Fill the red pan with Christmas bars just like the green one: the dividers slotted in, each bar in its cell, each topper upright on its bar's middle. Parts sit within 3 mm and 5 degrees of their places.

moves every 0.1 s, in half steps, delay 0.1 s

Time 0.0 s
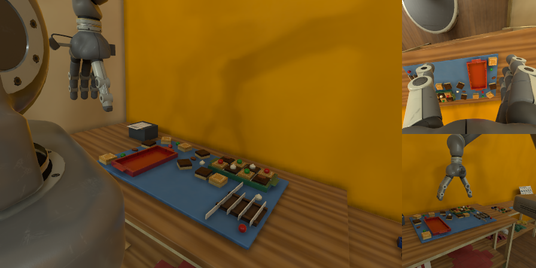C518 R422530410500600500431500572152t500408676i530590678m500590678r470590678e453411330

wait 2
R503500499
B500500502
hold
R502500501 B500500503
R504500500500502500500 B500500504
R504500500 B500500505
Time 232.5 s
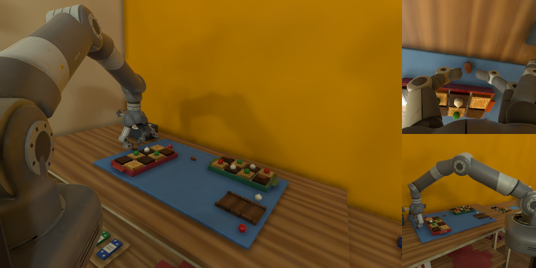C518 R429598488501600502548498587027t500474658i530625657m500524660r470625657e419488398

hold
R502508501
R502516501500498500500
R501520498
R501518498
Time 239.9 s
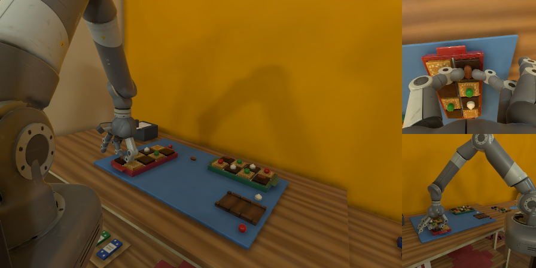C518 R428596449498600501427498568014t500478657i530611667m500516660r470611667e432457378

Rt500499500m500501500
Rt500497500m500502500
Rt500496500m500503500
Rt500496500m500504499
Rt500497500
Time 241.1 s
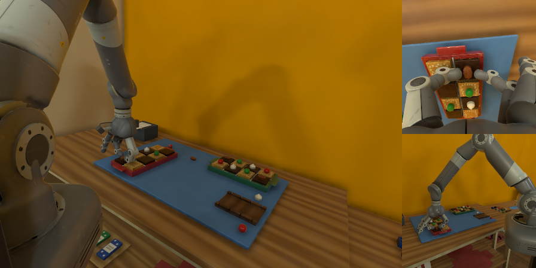C518 R428595449498600501427498568026t500473657i530612667m500522660r470612666e432457377

R521466528502502501500t500500501i500511492r500510492
R540474555502504501500i500507494r500508494
R555486577501506503500i500504496r500505496
R561492587503506504500i500502498
R565496592504506505500i500505496
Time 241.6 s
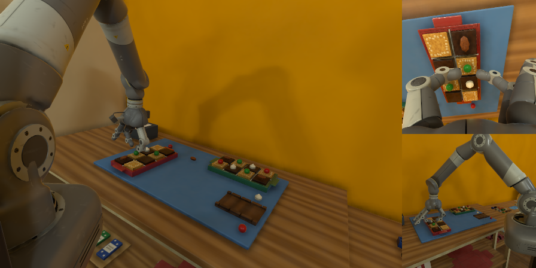C518 R440589465497600503429496571029t500473658i530620661m500525660r470622659e438462382

R567498593505508503500r500504496
R567502593505508503500r500505496
R564502591505508503500i500501499
R562506585505506503500
R558510581505506503500r500501499
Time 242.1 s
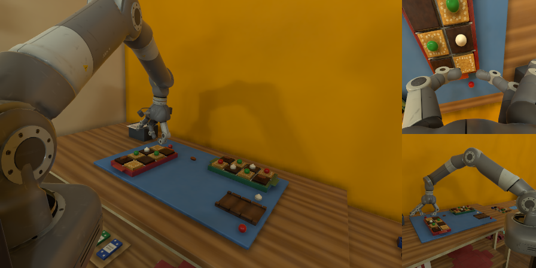C518 R458589490494600506435491575029t500473658i530625657m500525660r470625657e447482396

R549518571505506503500
R544526561506504501500
R529530542504502500500
R514532519
R503524506
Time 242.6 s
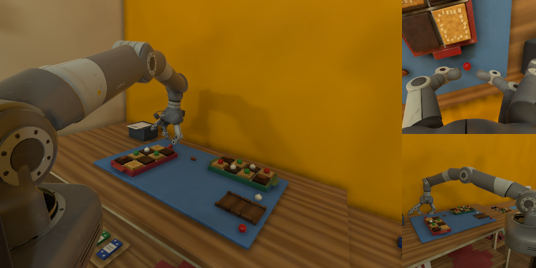C518 R468596503492599508437489577029t500473658i530625657m500525660r470625657e453505403

R499510502
hold
R500500500
hold
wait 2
R499506502
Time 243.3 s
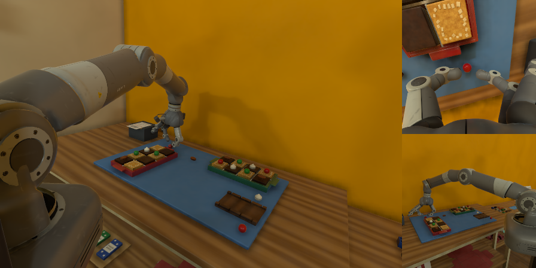C518 R468598504492599509437488577029t500473658i530625657m500525660r470625657e453505404

R499514502
R500520500
R500518500
R500514500
R500510500
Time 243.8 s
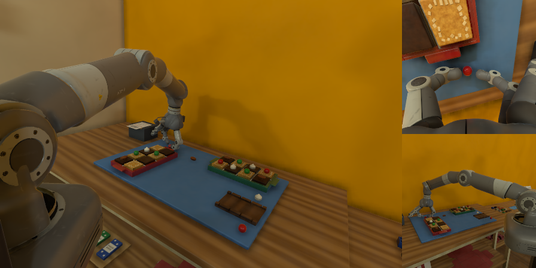C518 R468602504492599509437488577029t500473658i530625657m500525660r470625657e453508404

R500506500
R500504500
hold
hold
Rt500504500m500496500
Rt500505500m500495500
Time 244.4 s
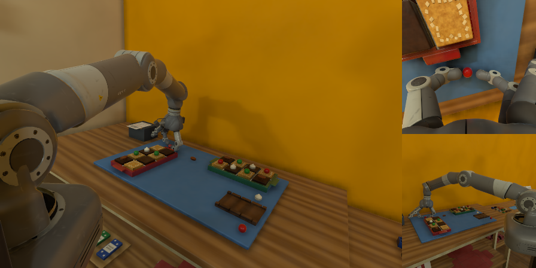C518 R468603504492599509437488577028t500473658i530625657m500524660r470625657e453509404

hold
Rt500504500m500495500
Rm500495500
Rt500503500m500495500
Rt500499499m500499499r500499501
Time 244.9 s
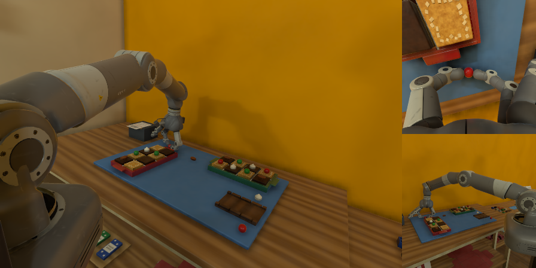C518 R468603504492599509437488577017t500478658i530625657m500518660r470625657e453509404

Rt500500499i500496503m500498499r500496504
Rt500502499i500494505m500497498r500494505
Ri500493506r500494505
Ri500492506m500497499
Ri500493505
Rr500502499
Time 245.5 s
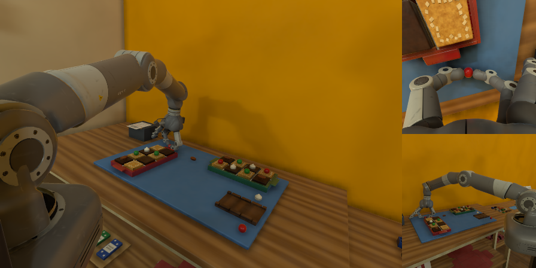C518 R468603504492599509437488577016t500478658i530615664m500518660r470615665e453509404

R500496500i500497502
R501482498
R498464495
R491446479i500498501r500498501
R482442458
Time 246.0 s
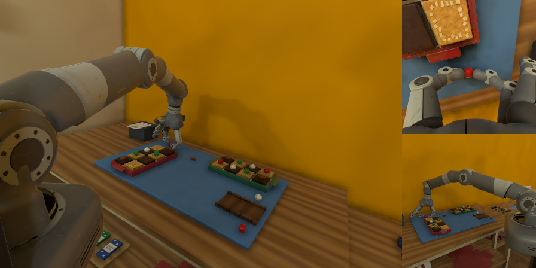C518 R467598503492599509437488577016t500478658i530612667m500517660r470617664e452500402

R474454440r500497502
R468472427r500496503e477396455
R464482418
R461488407
R457496398
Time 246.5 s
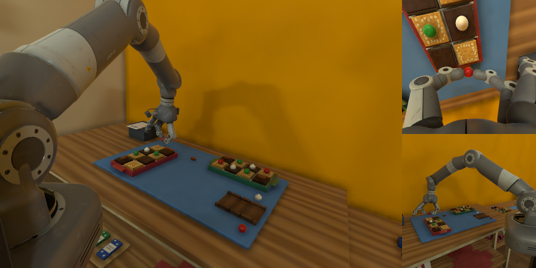C518 R459588484493599510437487577016t500478658i530610668m500517660r470611668e447471389

R455500392
R454500389
R453502391
R455506397
R460508409
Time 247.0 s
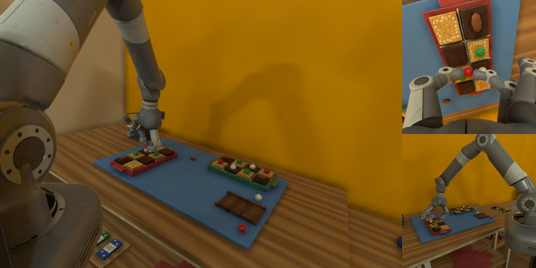C518 R446588454493599511437487577016t500478658i530610668m500517660r470611668e442453372

R469512428
R482520455
R491522479
R498514492
R499506497
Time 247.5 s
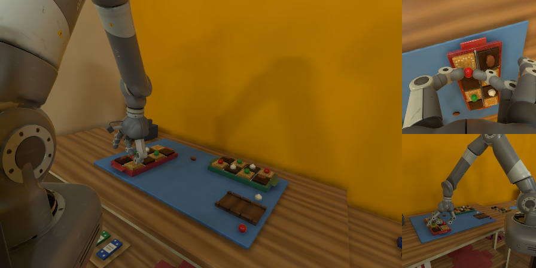C518 R440592440492599510437488577016t500478658i530610668m500517660r470611668e440450368

hold
hold
hold
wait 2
R501504498
R502508497
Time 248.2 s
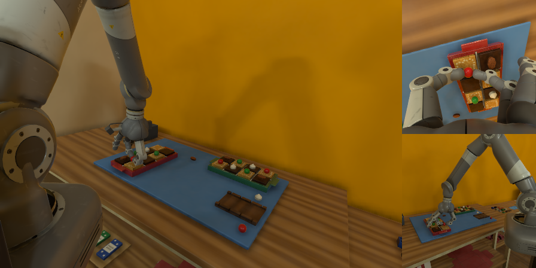C518 R440593440492599509437488577016t500478658i530610668m500517660r470611668e440450368

R501510498
R500510500
R500508500
hold
R500502500
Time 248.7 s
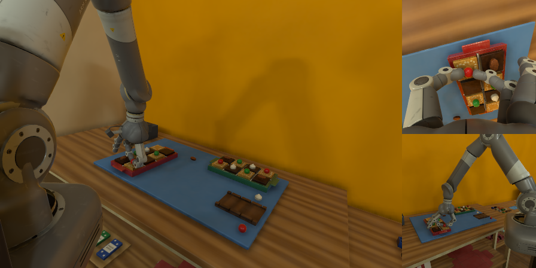C518 R441595439492599509437488577016t500478658i530610668m500517660r470611668e441451370

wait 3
Rt500501500m500499500
Rt500501500m500499500
Rt500498500m500501500
Rt500497500m500503500
Rt500495500m500504500
hold
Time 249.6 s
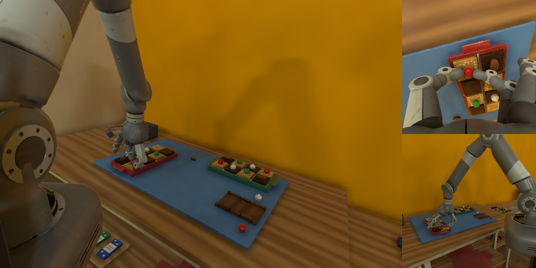C518 R441595440492599509437488577020t500476658i530610668m500519660r470611668e441451370

Rt500499500i500507496m500503500r500506495
Ri500510493r500510493
Ri500510492r500511492
Ri500507494r500508494
Ri500506495r500504496
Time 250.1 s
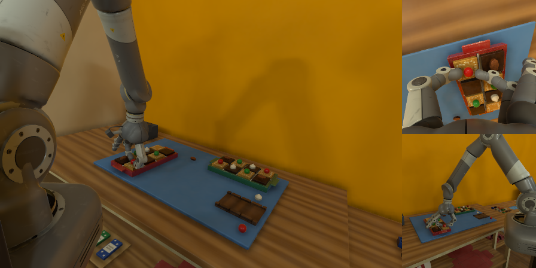C518 R441595440492599509437488577025t500474658i530620661m500523660r470621660e441451370

Rr500502498
Rr500502498
hold
hold
R505484503500504500500
R514470508500508500500
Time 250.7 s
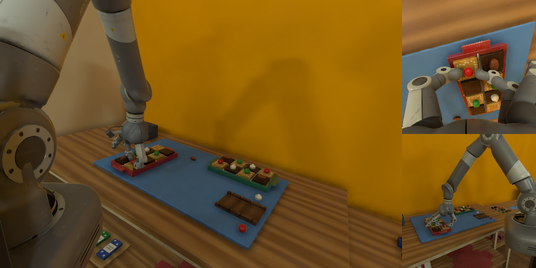C518 R441595439492599509438488577025t500474658i530625657m500523660r470624657e441450369

R535472520498520499500
R557484534498532499500
R563492542498540499500
R566496542497546498500
R565498539497548498500
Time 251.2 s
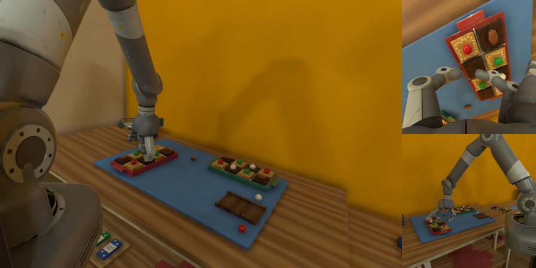C518 R454589448496599509461490592025t500474658i530625657m500523660r470624657e441453372

R562500537497550498500
R560500536498550499500
R557500537498548499500
R557500537498546499500
R557500537497548501500
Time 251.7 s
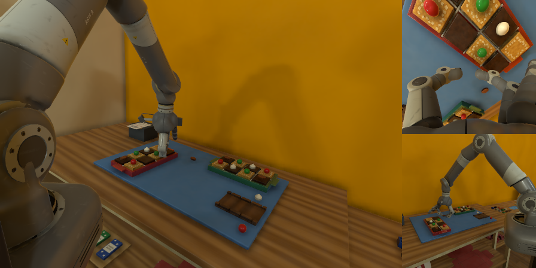C518 R471589458500600507508493599025t500474658i530625657m500523660r470624657e442461381

R560500536497548501500
R562502537497548501500
R564508538497548501500
R565512539497546501500
R562520537500540500500
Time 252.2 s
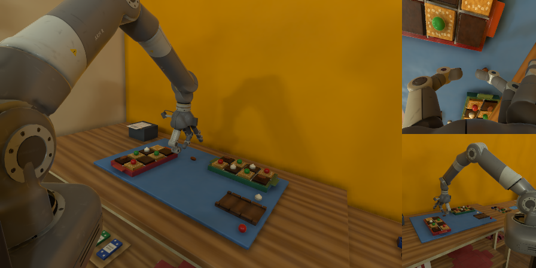C518 R488590468501600502553497585025t500474658i530625657m500523660r470624657e447476392

R553526532500534500500
R534532521500524500500
R517532510500512500500
R503520502502504501500
R500508500
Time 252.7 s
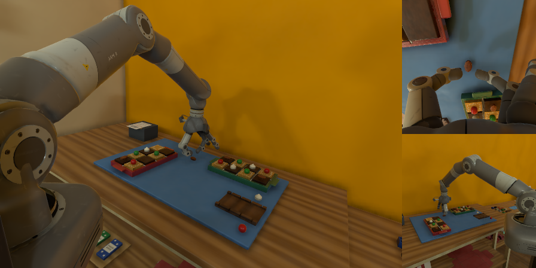C518 R498598474501600500572499570025t500475658i530625657m500523660r470624657e452487397

R500500500501500498500
hold
hold
R500500500
hold
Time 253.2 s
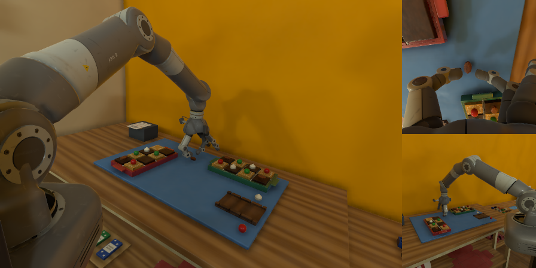C518 R498599474501600501572498569025t500475658i530625657m500523660r470624657e451487397

hold
R500508500500502500500
R501516498
R501518498
R500516500
R500514500
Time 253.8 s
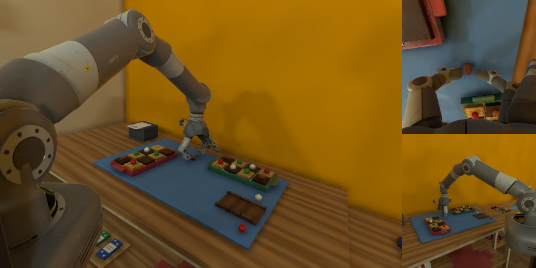C518 R498602474501600501573498569025t500475658i530625657m500523660r470624657e452489398

R500512500
R501508498
hold
R500504500
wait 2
Rt500504500m500495500
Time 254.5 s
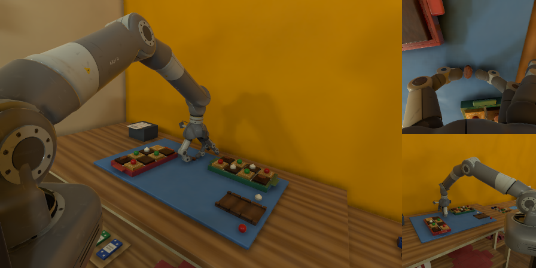C518 R498604474501600501573498569025t500475658i530625657m500523660r470624657e452490398

hold
Rt500504500m500495500
Rt500503500m500495500
Rt500503500m500495500
Rt500499500m500499499
Rt500499499i500496504m500498498r500496504
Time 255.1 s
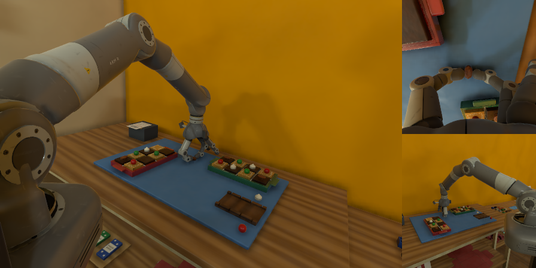C518 R498604475501600501573498569015t500479658i530625657m500517660r470624657e452490398

Ri500493506r500493506
Rt500501500i500493506m500497499r500493506
hold
Ri500496503r500496503
hold
hold
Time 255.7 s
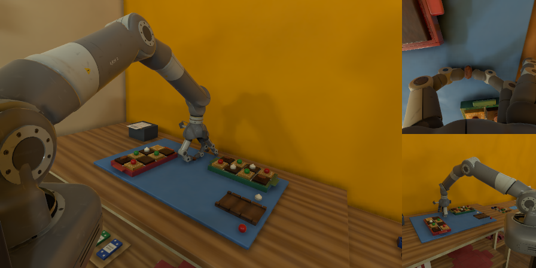C518 R498604475502600501573498569015t500478657i530616664m500516660r470618663e452490398

R501486498500504500500i500497502r500495503
R498468499500510500500e488488498
R493456501500520500500t500502500i500497502r500495503
R488456500500534500500i500497502r500497502
R481460501500544500500
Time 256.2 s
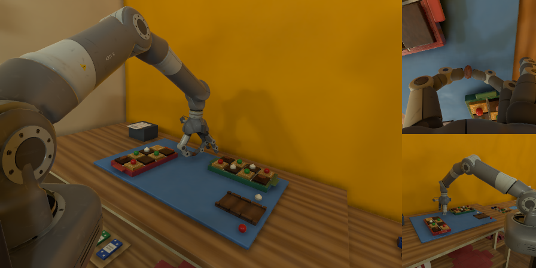C518 R497596474502600501583498556015t500478658i530612667m500516659r470612667e448486397

R471464502499548502500
R462474502499552502500
R461482501500552500500
R459488500500550500500
R458492502500552500500
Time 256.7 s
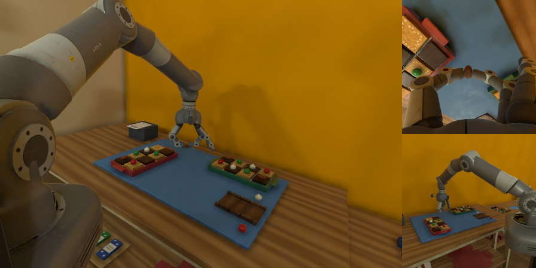C518 R487589475502600501600498510014t500478658i530611668m500516659r470610668e438482397

R457498503498552499500
R455502502498550499500
R453504501500550500500
R454502500500550500500
R456506501500544500500
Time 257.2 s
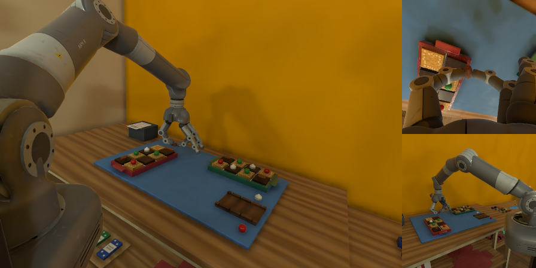C518 R475589475502600499592498460014t500478658i530611668m500516659r470610668e426483397

R460510503500536500500
R474518501499526502500
R487522499499514502500
R496516500500506500500
R497506501
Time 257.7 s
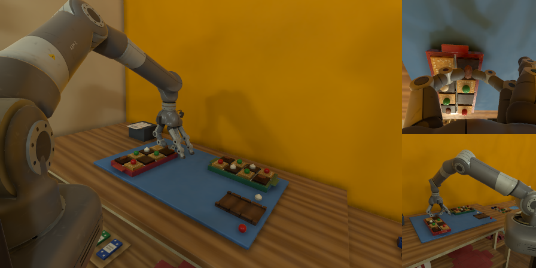C518 R468593475501600499581498441014t500478658i530611668m500516659r470610668e421486398

hold
hold
hold
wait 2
R499504497
R497510494
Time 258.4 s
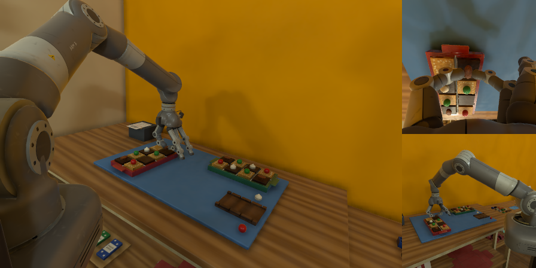C518 R468594475501600499581498441014t500478658i530611668m500516659r470610668e421486398

R498512495
R499510497
R500506500
R500504500
hold
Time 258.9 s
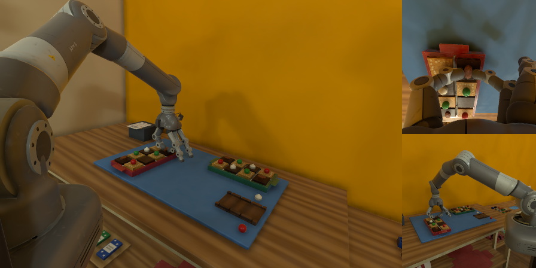C518 R468596475501600499581498441014t500478658i530611668m500516659r470610668e420487398

R501502498
hold
hold
Rt500502499m500499500
Rt500501500
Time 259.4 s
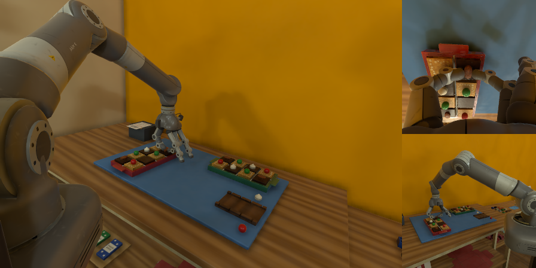C518 R468596474501600499581498441014t500478658i530611668m500516660r470610668e420487398

Rt500499500m500501500
Rt500497500m500502500
Rt500496500m500503500
Rt500496500m500504499
Rt500496500
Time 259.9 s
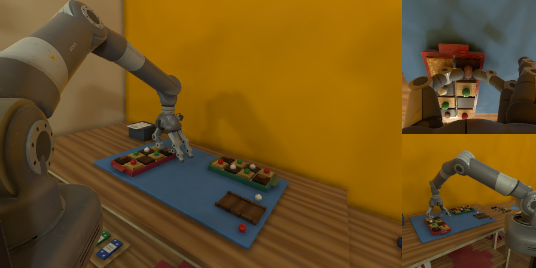C518 R468596474501600499581498441021t500476658i530611668m500519660r470610668e420487398

Rm500502500
hold
hold
R504484497t500495501i500503498m500504500r500503498
R511470492i500508494m500505500r500509494
R534472473t500499500i500510492r500511492
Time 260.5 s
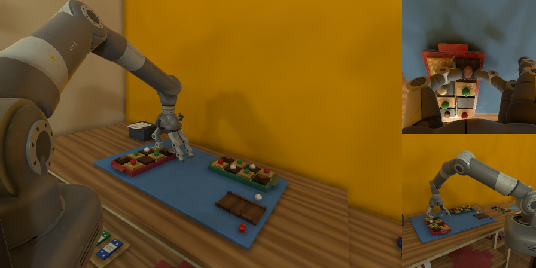C518 R469594474501600499581498442028t500471658i530612667m500523660r470612667e421484397

R558482454500498500500i500509493r500509493
R576490442500494500500i500507495r500506495
R587494434500492500500
R592498430500492500500r500502498e541476489
R593500428500492500500i500501499r500501499
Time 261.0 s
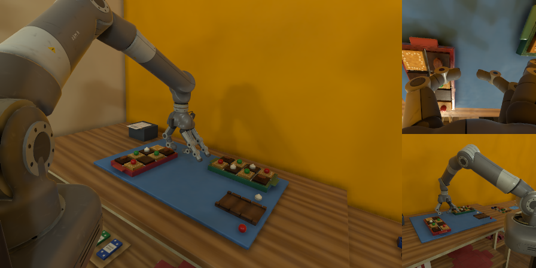C518 R487590459501600499584498446032t500471658i530623658m500526660r470623658e430476393

R591500427498492499500r500501499
R591498427498492499500
R590500429500492500500
R591500432500492500500
R590500429498492499500
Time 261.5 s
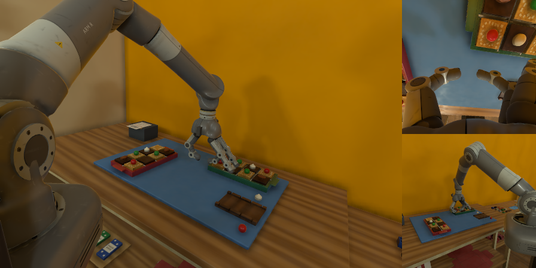C518 R513590439501600500588499453032t500471658i530623659m500526660r470624657e445471389

R590500429498490499500
R590500429500492500500
R592500430500492500500
R589504431500492500500
R586508433500494500500
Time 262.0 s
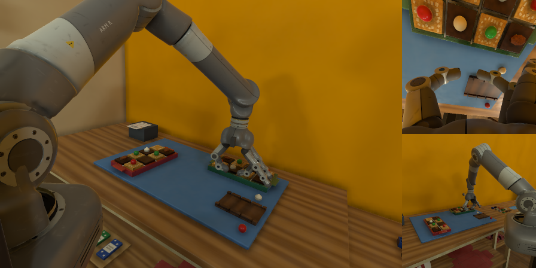C518 R539591419501600499592499461032t500471658i530623659m500526660r470624657e463471384

R574516441501496498500
R560524454501496498500
R535530474
R516530488
R505518496
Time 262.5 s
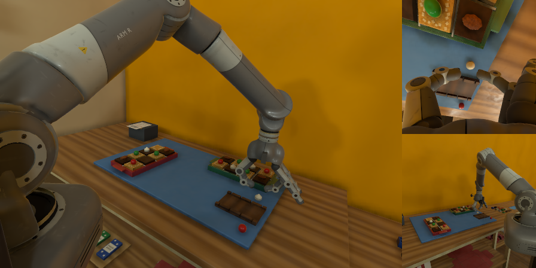C518 R555597407501600500593499464032t500471658i530623659m500526660r470624657e475475381

R501506498
hold
hold
hold
hold
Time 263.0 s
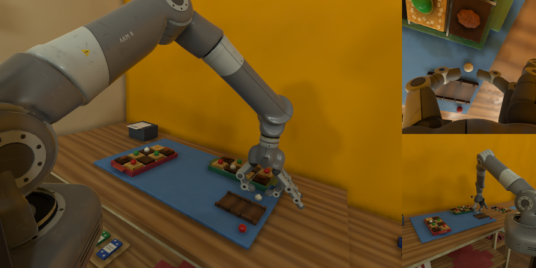C518 R555599407502600500593499464032t500471658i530623659m500526660r470624657e475476382

hold
R500508500
R502516501
R502518501
R500516500
R500514500
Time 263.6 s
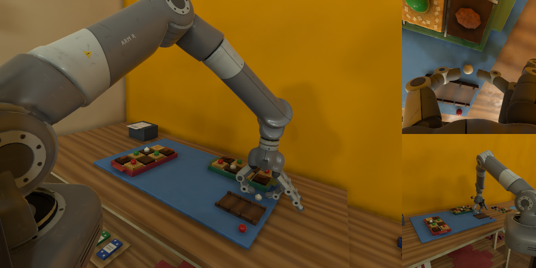C518 R555602407501600500593499464032t500471658i530623659m500526660r470624657e476478382

R500510500
R500506500
R500504500
hold
hold
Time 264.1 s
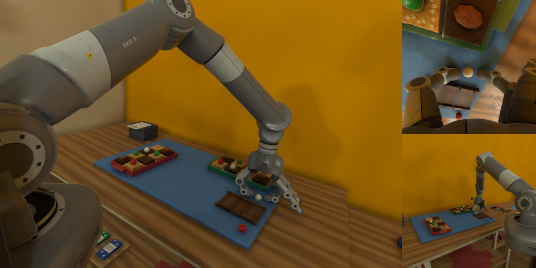C518 R555604407501600500593499464031t500472657i530623659m500526660r470624657e477479383

Rt500504501m500496501
hold
Rt500504500m500495500
Rt500504500m500495500
Rm500495500
Rm500495500
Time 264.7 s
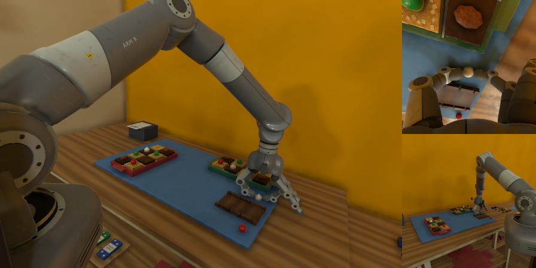C518 R555604407501600500593499464020t500476657i530623659m500520660r470624657e476479383

Rt500498500m500499500
Rt500500499i500500499m500498499r500498502
Ri500498502r500493506
Rt500502500i500497503m500497499
Ri500498502r500493505
Rr500494504
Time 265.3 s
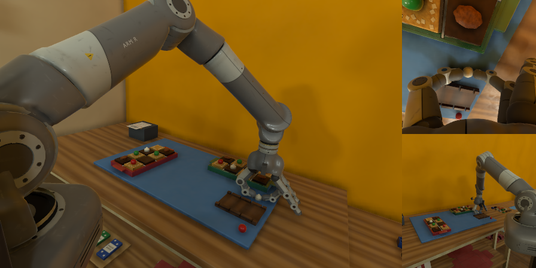C518 R555604407501600500593499464018t500476657i530619662m500518660r470618662e477479383

Ri500498502r500494504
R500498500
R498482499
R495464502498498499500
R476446510500496500500
